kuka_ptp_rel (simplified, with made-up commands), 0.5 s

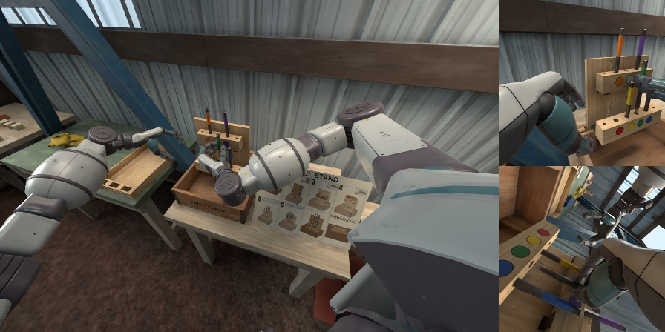R joints 86 53 -109 128 -28 -87 21, 664 -231 302, 73 -68 -3, 68 73 5, 8, tips 21 43 153, 30 71 155, 6 73 154. L joints 73 19 -56 59 114 -60 -34, 810 -77 259, -30 -56 -77, -53 77 -36, 69, tips 21 -13 153, 30 -102 154, 6 -103 154. Torso joints 551. Base. Head -32 44. Camera 122 -44 735, 61 -38 -69, -53 -85 0

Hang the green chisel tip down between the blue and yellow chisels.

R: PTP_REL {A1 -0.74, A2 -0.02, A3 -0.03, A4 -0.43, A5 -0.92, A6 0.02, A7 0.84}
R: GRIP(0.0)
L: GRIP(69.2)
